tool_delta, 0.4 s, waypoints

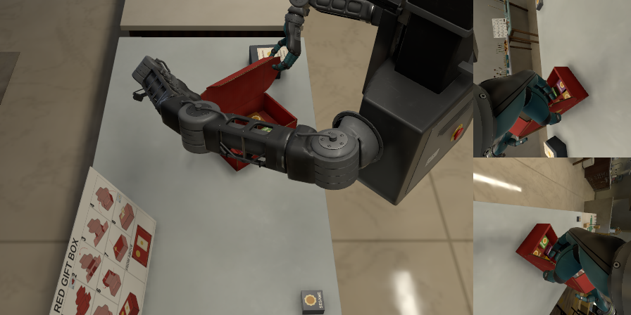R 140 1214 1429, -66 74 -10, 42 26 -87, 33, tips 15 23 124, 21 71 125, 4 71 125, -12 72 122. L -122 1217 1218, 25 75 62, -75 -25 61, 33, tips 15 -23 125, 21 -71 126, 4 -71 126, -13 -72 121. Base. Camera 1416, 1 77 64, 100 -1 0

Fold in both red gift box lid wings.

R500500501500501499498t500502500i500498500m500497500r500497500 L500500501500500500497t500497500i500503500m500503500r500502500 B500500500
